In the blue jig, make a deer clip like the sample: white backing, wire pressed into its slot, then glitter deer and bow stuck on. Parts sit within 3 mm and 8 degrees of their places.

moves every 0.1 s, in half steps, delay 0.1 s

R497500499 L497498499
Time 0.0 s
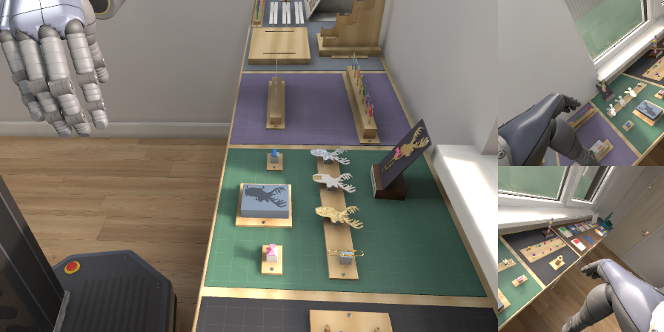C539 R457550344513599498523495403096t515488623i521606624m504606625r487607622l472604602e388539411 L497542430508598484405513528096t515512623i521394624m504394625r487393622l472396602e423555463

R497504499 L497504499
R497516499e502516499 L497516499e500516500
R497530499e503534501 L497530499e502532499
R498544501e499542498 L498544501e498542501
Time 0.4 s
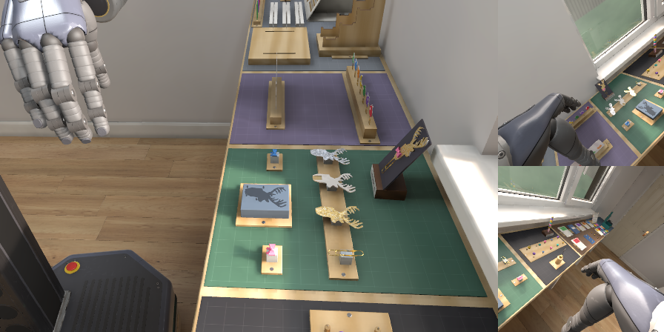C539 R457553344513599498523495403096t515488623i521606624m504606625r487607622l472604602e388540410 L497544430508598484405513528096t515512623i521394624m504394625r487393622l472396602e422556463

R500550500e494544496 L500548500e494544500
R497544499e497542499 L497544499e496542500
R497540499e501540502 L497538499e500540500
R497540499e503540501 L497538499e500540500
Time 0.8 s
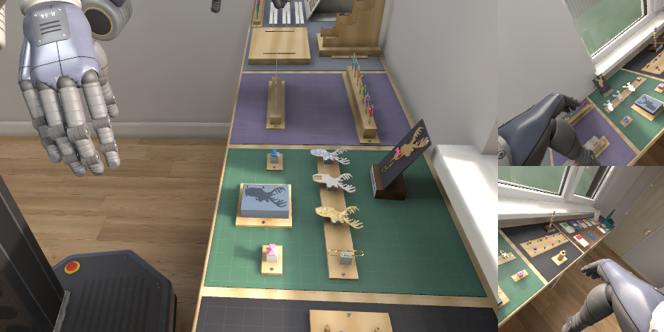C539 R457565344513599497523494403096t515488623i521606624m504606625r487607622l472604602e387552410 L497556430508598484405513528096t515512623i521394624m504394625r487393622l472396602e421568463

R497538499e503540501 L497538499e502540499
R497536499e503540501 L497538499e503540501
R498536501e505538502 L497534499e504538500
R498530501e510536505 L498526501e511534500
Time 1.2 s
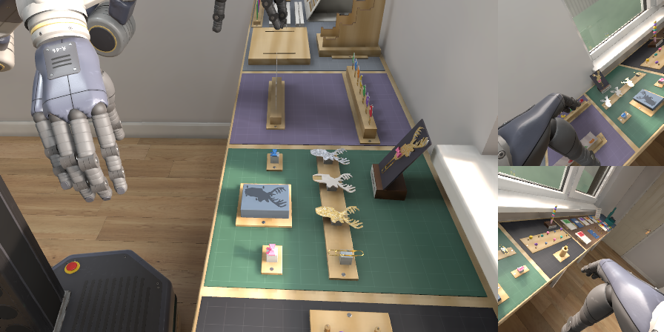C539 R457572344513599497523494403096t515488623i521606624m504606625r487607622l472604602e387559410 L497564430508598484405512528096t515512623i521394624m504394625r487393622l472396602e421575463

R497514499e510522505 L499514498e509522501
hold
R497500499
hold
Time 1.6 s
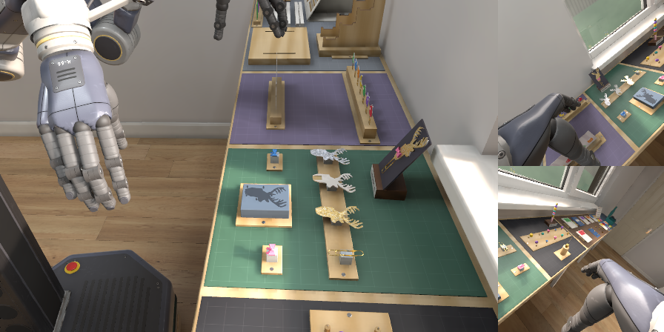C539 R457575344513599498523495403096t515488623i521606624m504606625r487607622l472604602e388564411 L497566430508598484405513528096t515512623i521394624m504394625r487393622l472396602e423579463

hold
L498500501
Rm500497500
Ri498500500m500480498r500487501l500497502
Ri496500500m501453483r500460494l502476507
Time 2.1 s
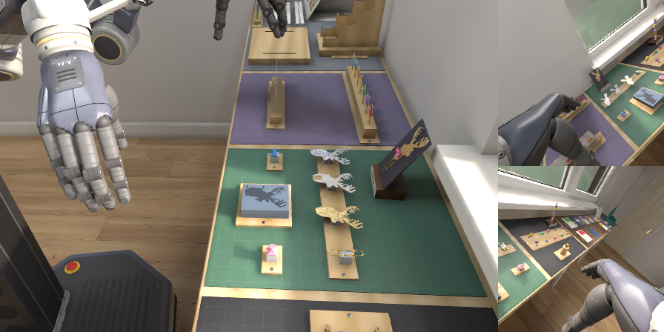C539 R457575344513599498523495403096t515488623i521606624m504604625r487606622l472604602e388564411 L497567430508598484405513528096t515512623i521394624m504394625r487393622l472396602e423579463

Ri495500500m502445459r502440468l506444494
Rm502463455r503451451l507440465
Ri498500500m501486469r503478455l504464454
Rl501493468
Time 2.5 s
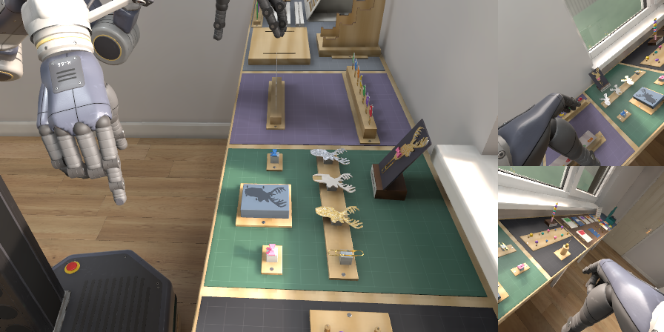C539 R457575344513599498523495403072t515488623i516604624m506546587r489544591l477547595e388564411 L497567430508598484405513528096t515512623i521394624m504394625r487393622l472396602e423579463

Rm500499496r500500492l500501487
Rt500501500i500498500r500500497l501501495
R503500501500498500500t500510501i500490501
R508502503500494500500t500514501i500487501
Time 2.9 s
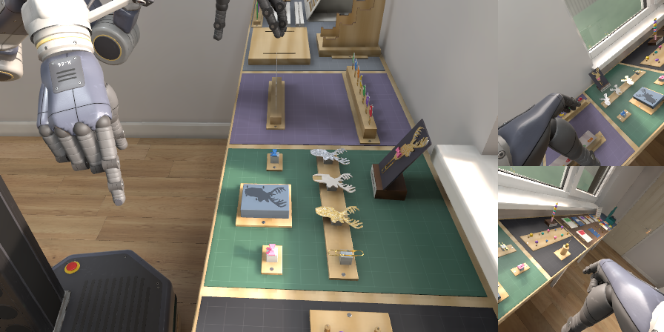C539 R457575344513599498523495403071t515488623i515604624m506543575r490540567l479539561e388564411 L497567430508598484405513528096t515512623i521394624m504394625r487393622l472396602e423579463

R516504507498486501500t500514499i500485494l500500499
R523504510496478501500t500512493i500486487
R527504515495472504500t500513485i500487484
R530504516495466504500t501510485i501490489
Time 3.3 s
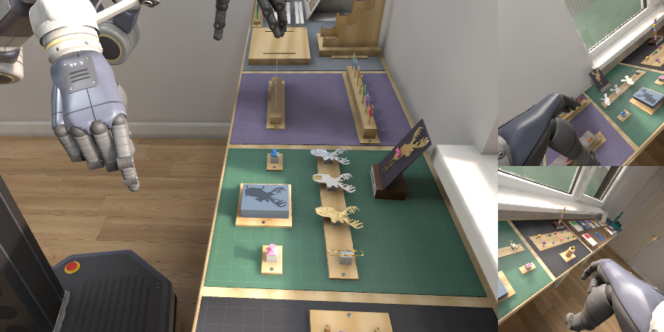C539 R461576345512599497533493406043t515506622i516584618m506543574r490540566l479539560e388565410 L497567430508598484405513528096t515512623i521394624m504394625r487393622l472396602e423579463

R530504516494464502500t501510489i501490495
R529504514494466502500t501509497i501497500
R527506513495466504500t500508498i501494498m500500498r500500499l500500499
R525504514495464504500t500503499i500497500m500501500r499500500l501500500
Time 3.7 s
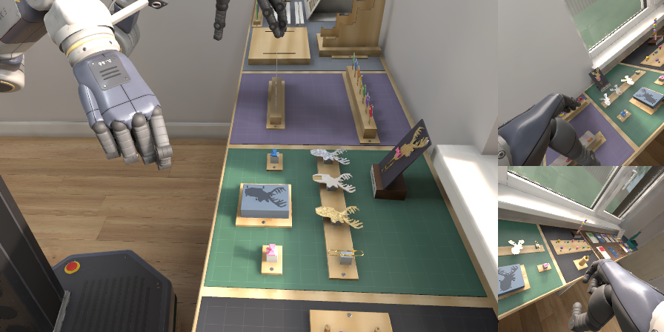C539 R469577349510599496559491420021t517521607i517572608m506543574r490540566l479539560e390568407 L497567430508598484405513528096t515512623i521394624m504394625r487393622l472396602e423579463

R525504514494464502500i500497500l500500501
R524504512494466502500t501500500m500500501r500500501
R524506512495466504500t500501499i500497499l500500499
R524506512495466504500t501509497i502490496m500500497r500500497l500500498
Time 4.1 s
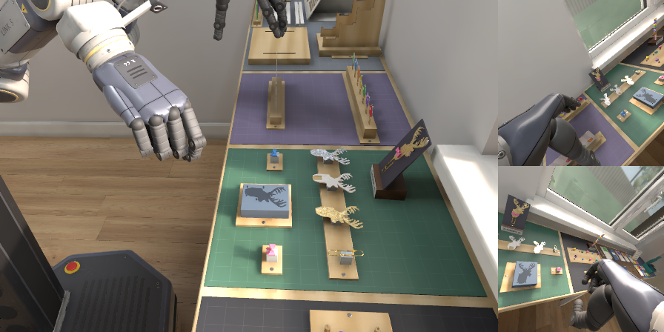C539 R474578352508599494577490437018t517523606i517569608m506544574r490540566l479539560e392571404 L497567430508598484405513528096t515512623i521394624m504394625r487393622l472396602e423579463

R522504513494466502500t500501500i500499500m501500500r500500499l501500500
R522504513494466502500i499503501m500500501l500500501e520510490
R524506512495466504500t500497502r500500501e525508493
R524506512495464504500r500500501e525508488
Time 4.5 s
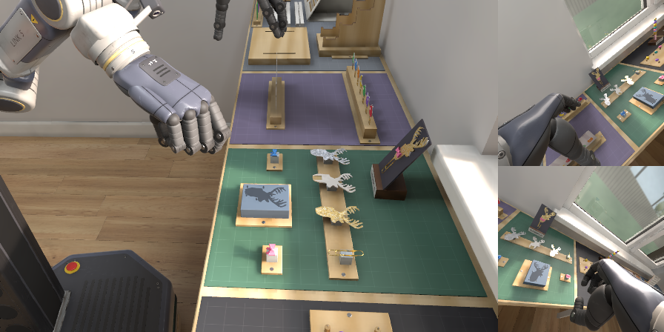C539 R480580355507599491592490463014t517526606i517567607m506543574r490540565l479539560e398574401 L497567430508598484405513528096t515512623i521394624m504394625r487393622l472396602e423580463

R524506512494464502500e527508485
R524506512494466502500
R527506513495466504500
R527508515495466504500
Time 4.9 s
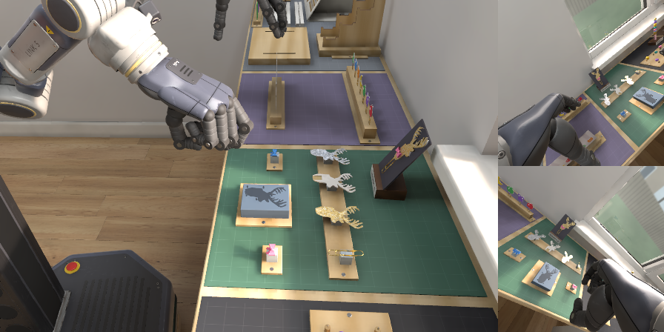C539 R486581358507599489599492489015t517525607i517568607m506543574r490540566l478539560e404575398 L497567430508598484405513528096t515512623i521394624m504394625r487393622l472396602e423580463

R530510516494466502500
R532510517494466502500
R536512520494466502500
R541514523496464500500
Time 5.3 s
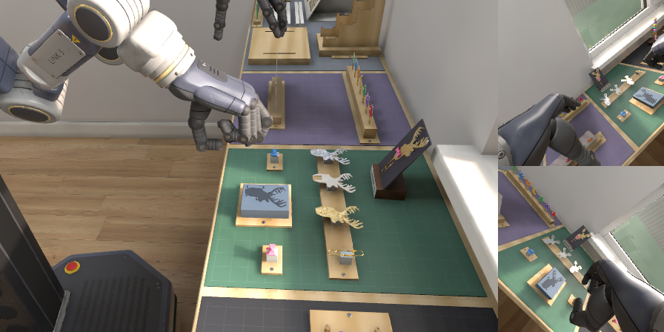C539 R494584362507599486599495516015t517525607i517568607m506543574r490540566l478539560e411575396 L497567430508598484405513528096t515512623i521394624m504394625r487393622l472396602e423579463

R540514521495464498500e530494495
R535512519496466495500e526496494
R532512517495466493500e522500489
R530512516495466493500
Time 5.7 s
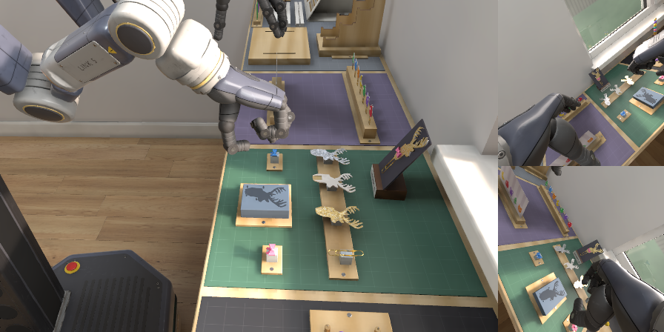C539 R502587366512598485592495540015t517525607i517568607m506543574r490540566l478539560e416574395 L497567430508598484405513528096t515512623i521394624m504394625r487393622l472396602e423579463

R527512515496466495500
R525512514496466495500
R525510514496466495500
R525510514496464495500
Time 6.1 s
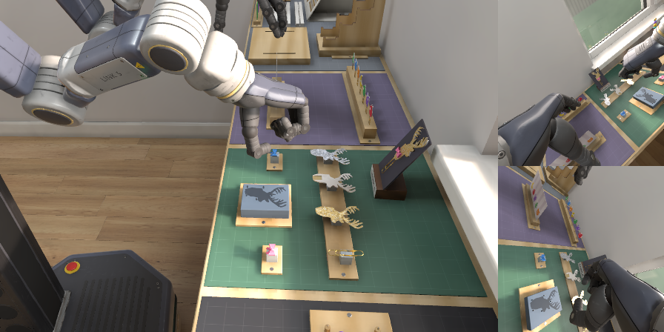C539 R510590370520597485576494565015t517525607i517568607m506543574r490540566l478539560e423574391 L497567430508598484405513528096t515512623i521394624m504394625r487393622l472396602e423579463

R524512512496464495500
R524512512495466493500e531490490
R524512512495466493500e531488492
R525512514496466495500
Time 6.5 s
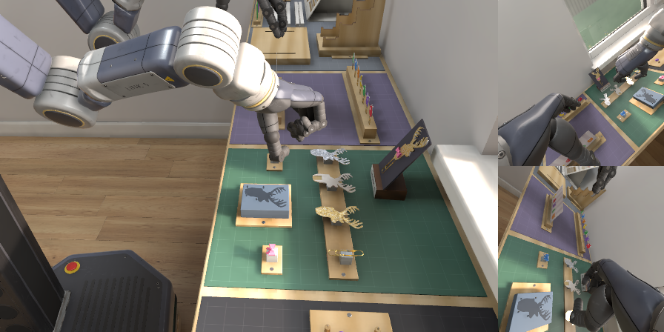C539 R515592373527596488558494582015t517525607i517568607m506543574r490540566l478539560e428573389 L497567430508598484405513528096t515512623i521394624m504394625r487393622l472396602e423580463

R527514515496466495500
R529516514496466495500
R528514513496470495500
R524512512496474495500
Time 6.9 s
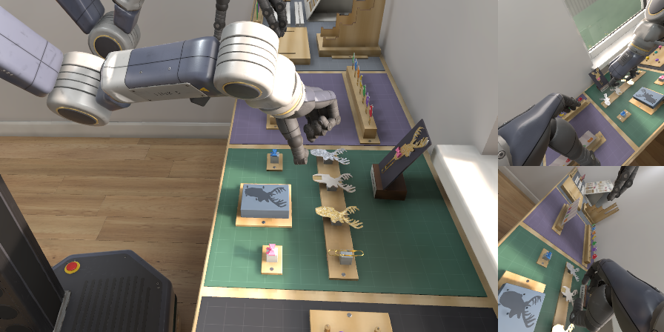C539 R523596377533594493531496595015t517525607i517568607m506543574r490540566l478539560e437570384 L497567430508598484405513528096t515512623i521394624m504394625r487393622l472396602e423580463

R520510512497480497500
R514506508499486498500
R508502505499492498500
R503502503
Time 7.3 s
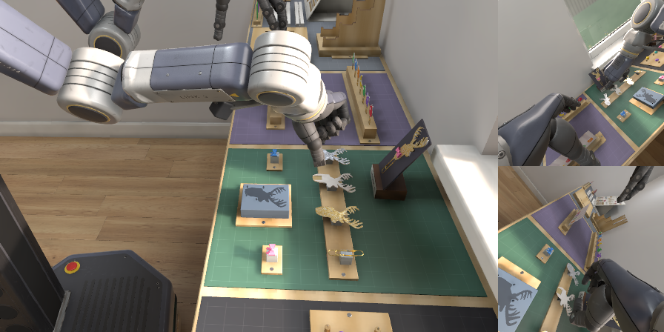C539 R528598379536593496517497598015t517525607i517568607m506543574r490540566l478539560e441568382 L497567430508598484405513528096t515512623i521394624m504394625r487393622l472396602e423580463

hold
hold
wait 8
R496498500
hold
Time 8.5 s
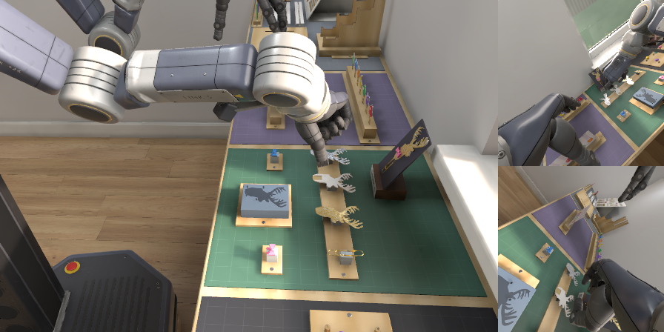C539 R528599379536593496517498599015t517525607i517568607m506543574r490540566l478539560e441567382 L497567430508598484405513528096t515512623i521394624m504394625r487393622l472396602e423580463

hold
R498504501501500504500
R498512501504500509500
R500520500505500518500
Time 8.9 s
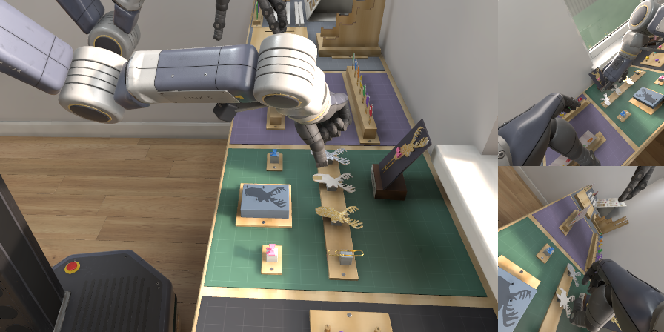C539 R528600380533594497517497599015t517525607i517568607m506543574r490540566l478539560e442567382 L497567430508598484405513528096t515512623i521394624m504394625r487393622l472396602e423580463

R502526499506500526500
R502530499507500529500
R502532499508500531500
R499530498507500529500
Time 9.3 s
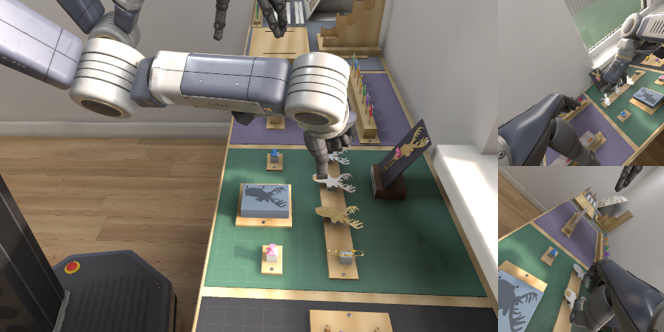C539 R528607380511599502518496598015t517525607i517568607m506543574r490540566l478539560e450561377 L497567430508598484405513528096t515512623i521394624m504394625r487393622l472396602e423580463

R499528498506502521500
R497526499504502509500
R496522501501500502500
R496514501
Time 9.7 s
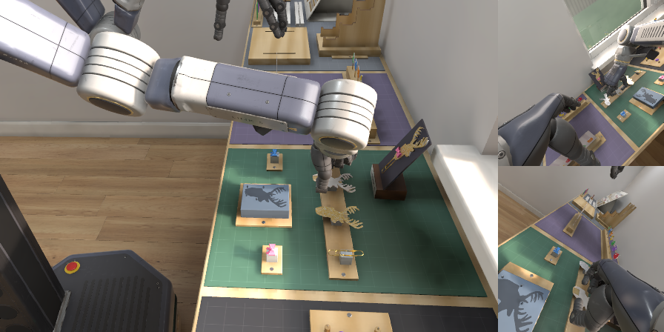C539 R527613380501600505519495598015t517525607i517568607m506543574r490540566l478539560e453559372 L497567430508598484405513528096t515512623i521394624m504394625r487393622l472396602e423580463

R498506501
hold
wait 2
Rt500505500i500496501
hold
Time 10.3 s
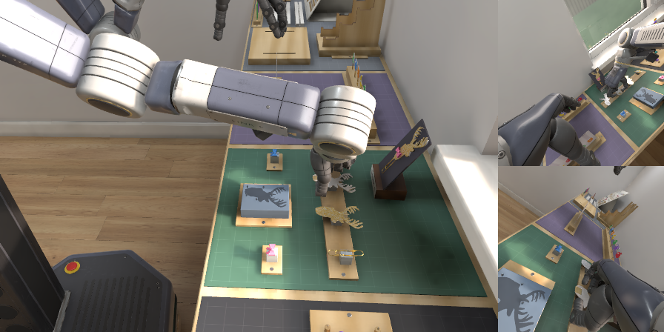C539 R528615380501600505519495598015t517525607i517568607m506543574r490540566l478539560e453559372 L497567430508598484405512528096t515512623i521394624m504394625r487393622l472396602e423580463

Ri501495500
Rt500502500i501494500
hold
Rt500499500i500499500
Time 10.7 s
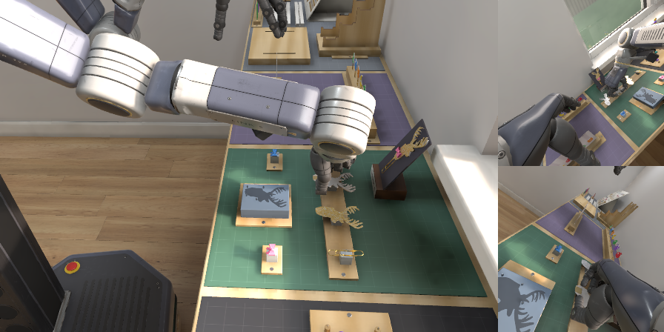C539 R527615380501600505518495598008t517530607i518563608m506543574r490540566l478539560e453559372 L497567430508598484405513528096t515512623i521394624m504394625r487393622l472396602e423580463

Rt500499498i500499498m500500499r500500499l501500499
Rm500500498r500501498l501500498
Rt500502499i500497499m500500497r500500497
R497496499r500500498l500501498
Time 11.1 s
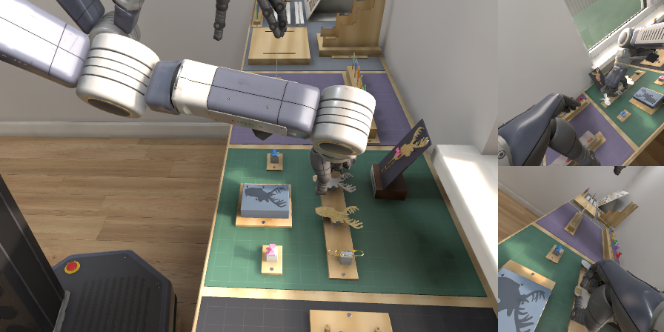C539 R527615380501600505518495598009t517529606i518561607m506543573r490540565l479539559e453559372 L497567430508598484405513528096t515512623i521394624m504394625r487393622l472396602e423580463

R497488499m500500498
R496478500t500501500r500501499e505490507
R487464499e499494515
R473458496
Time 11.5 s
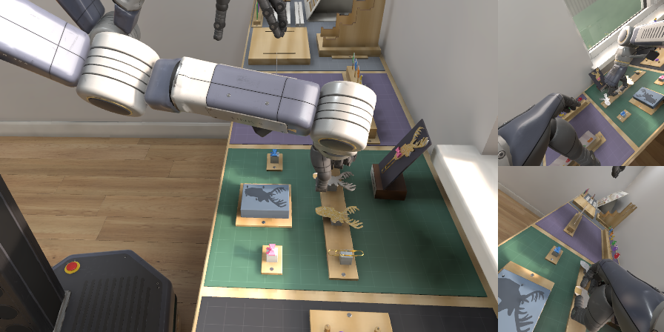C539 R527612379501600505519495598008t518530607i518562609m506544570r490540563l479540557e453558373 L497567430508598484405513528096t515512623i521394624m504394625r487393622l472396602e423579463

R446470487501500502500
R421484479500498504500
R409492475500498504500
R407496476500498504500e450540515
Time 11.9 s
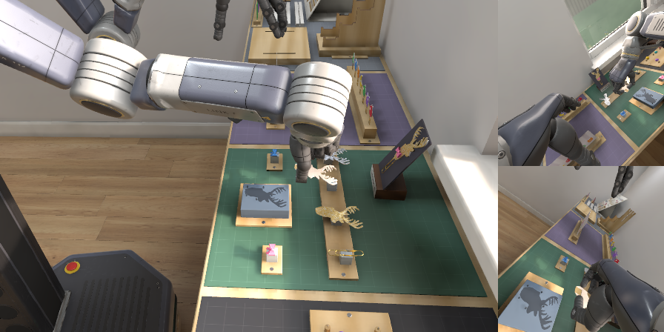C539 R516606377500600505518495598008t518530607i518561608m506543570r490541563l479540557e447564378 L497567430508598484405512528096t515512623i521394624m504394625r487393622l472396602e423579463

R422500481500498504500e459530511
R443504486
R467510491
R483516496499498503500
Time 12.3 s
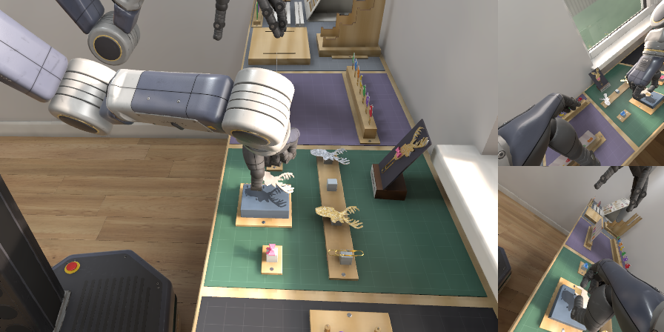C539 R500606372499600505518496598008t518530607i518561608m506543570r490541563l479540557e437572380 L497567430508598484405512528096t515512623i521394624m504394625r487393622l472396602e423580463

R493512498
R497506499
hold
hold
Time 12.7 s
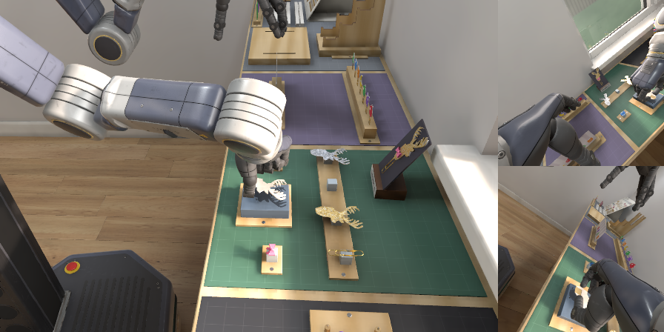C539 R498608372497600504517497599008t518530607i518561608m506543570r490541563l479540557e435573380 L497567430508598484405512528096t515512623i521394624m504394625r487393622l472396602e423580463

hold
R498504501501498497500
R498508501502496495500
R496514501501494491500
R496516501500492489500
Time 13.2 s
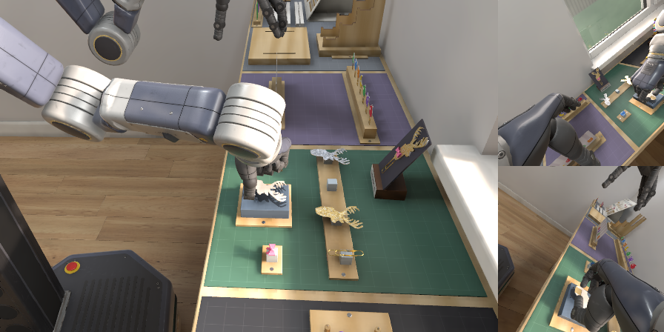C539 R498610372500600505515495599008t518530607i518561608m506543570r490541563l479540557e434574379 L497567430508598484405513528096t515512623i521394624m504394625r487393622l472396602e423580463

R496516501502494493500
R498514501
R498510501
hold
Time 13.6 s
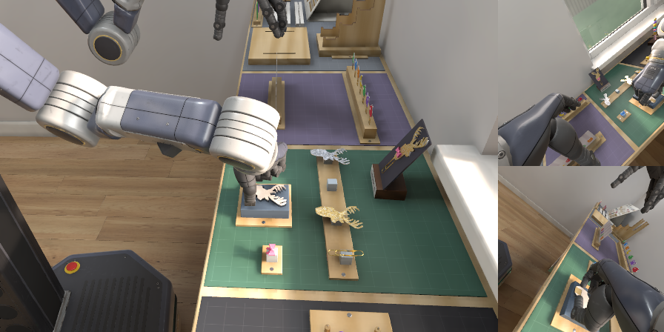C539 R498613372504600506511494599008t518530607i518561608m506543570r490541563l479540557e432575379 L497567430508598484405513528096t515512623i521394624m504394625r487393622l472396602e423580463

hold
hold
R497500499i500498499
Rt501500500i500499500
Rt500498500i500502500
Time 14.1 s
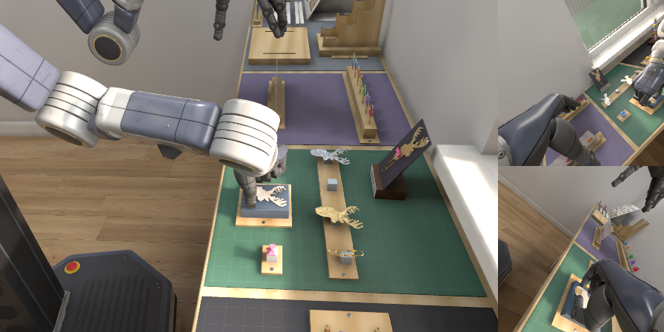C539 R498613372504600505511494599007t518530607i518562609m506543570r490541563l479540557e432575379 L497567430508598484405513528096t515512623i521394624m504394625r487393622l472396602e423580463

Rt500496501i500503500
Rt499495500i499505500
Rt499493501i499507499m500500501r500500501l500500501
R498492501t499494501i499505499m500500502r500500502
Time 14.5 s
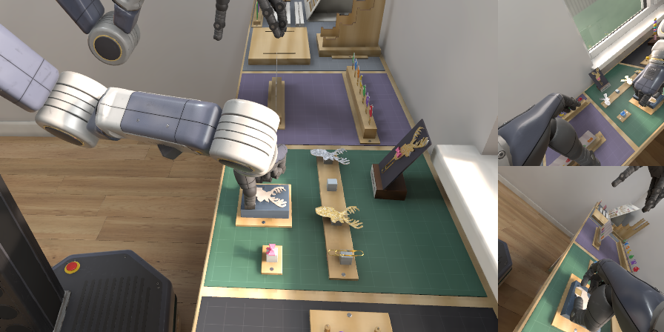C539 R498613372504600505511494599013t517526606i517566609m506543570r490541563l479540557e432575379 L497567430508598484405513528096t515512623i521394624m504394625r487393622l472396602e423580463

R499480498t499496500m500500503l500500501
R504462494499498498500t500500499r500500502l500500501
R511450485t500503499m500500502
R526460468500500494500i500499500r500499501
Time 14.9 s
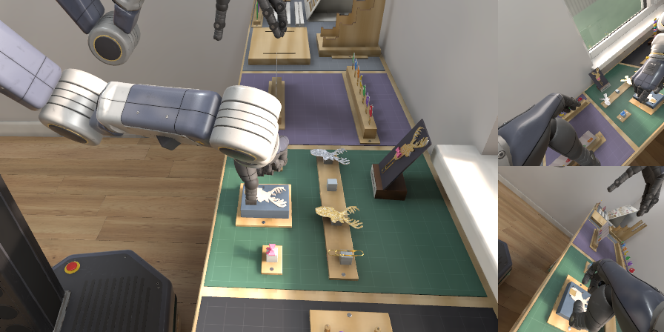C539 R499608371504600505510494599019t517522606i517570608m506543573r490541565l478540558e434574379 L497567430508598484405513528096t515512623i521394624m504394625r487393622l472396602e423580463

R541476450499502487500l501499501e542476482
R553486437497502480500
R559490430495502476500
R560492428496500474500
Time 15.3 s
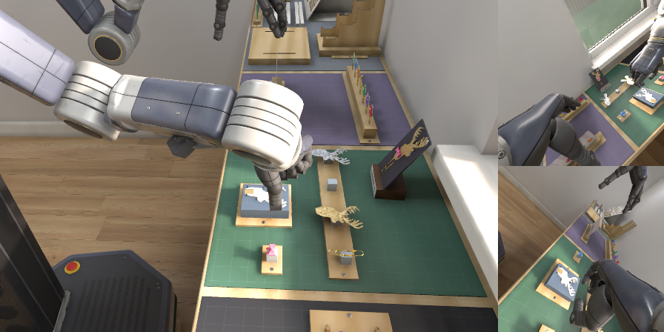C539 R509603359516599503511495599016t517525606i517569608m506543574r490540566l479539559e442570374 L497567430508598484405513528096t515512623i521394624m504394625r487393622l472396602e423580463

R558494428496500474500
R549496438497502480500
R539496451497502486500
R528496466498500490500
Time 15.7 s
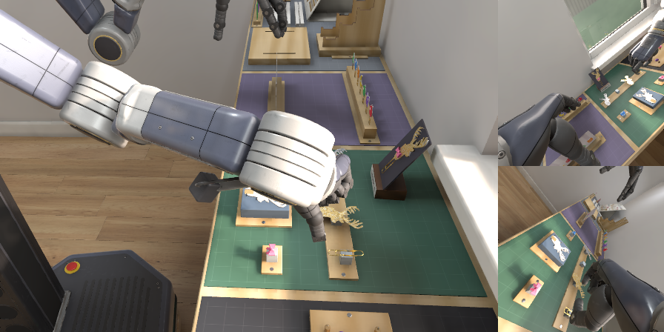C539 R522602344531595501511495599016t517525606i517569608m506543574r490540566l479539559e449566365 L497567430508598484405513528096t515512623i521394624m504394625r487393622l472396602e423580463

R518496480499500492500
R509496490
R502496495
hold
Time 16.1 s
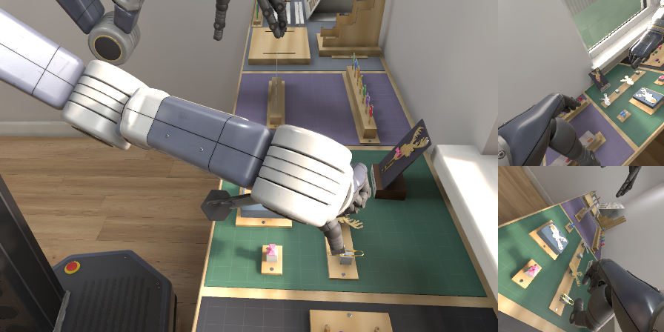C539 R527601340536593501510495599016t517525606i517569608m506543574r490540566l479539559e452563360 L497567430508598484405513528096t515512623i521394624m504394625r487393622l472396602e423580463

hold
hold
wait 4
R498506501t501504500i501496500e503496503
R500516500
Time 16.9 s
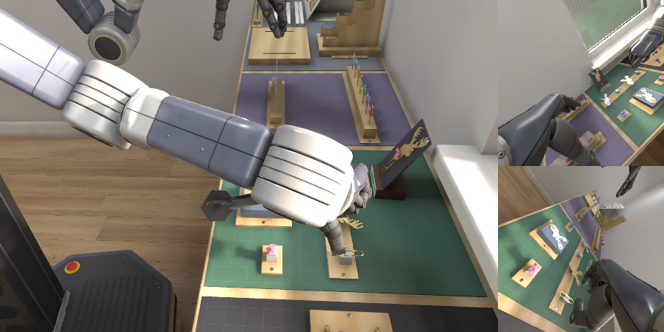C539 R527601340536593500510496599016t517525606i517569608m506543574r490540566l479539559e452563360 L497567430508598484405512528096t515512623i521394624m504394625r487393622l472396602e423580463

R501532502
R501544502t500499500m500500499
R500542500t500499500m500500498r500501498l500500498
R500534500t500498500m500500501r500501500l500500501
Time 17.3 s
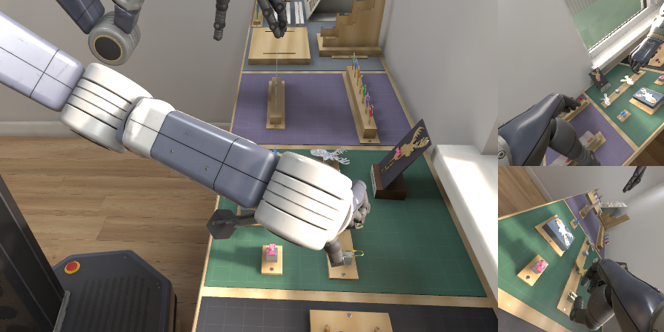C539 R527609340536593501510495599011t518528606i518565608m506543574r490540566l479539559e452564360 L497567430508598484405512528096t515512623i521394624m504394625r487393622l472396602e423580463

R498524501t499500500i500498500m500500499r500500499l500500499
R498514501t500502500i499500500m500500501r500500501l500500501
R498506501t500502500i500499500m500500499r499500500l500500499
R498502501i500501500m500500501r500500501l500500501
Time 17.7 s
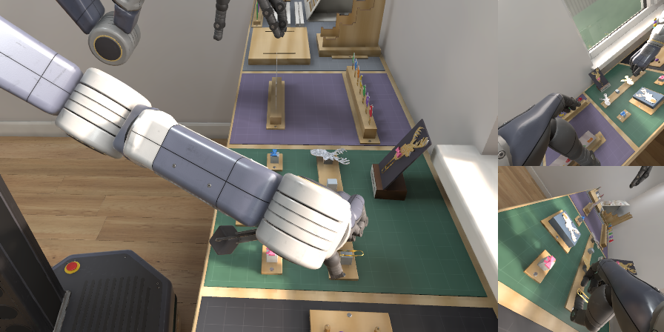C539 R527614340536593501510496599011t517528606i518564608m506543573r490540565l479539559e451565358 L497567430508598484405513528096t515512623i521394624m504394625r487393622l472396602e423580463

hold
hold
Rt500504500i500496500
R497496503t500505500i500495500
Ri500495500
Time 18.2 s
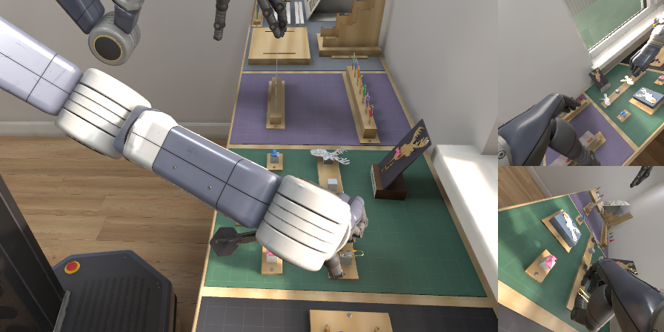C539 R527615340536593500510496599009t517530606i518564608m506543574r490540566l479539560e451565358 L497567430508598484405512528096t515512623i521394624m504394625r487393622l472396602e423580463

Ri501495500
Rt500501500i501495500
Rt500502500i501495500
Rt500503500i500495500
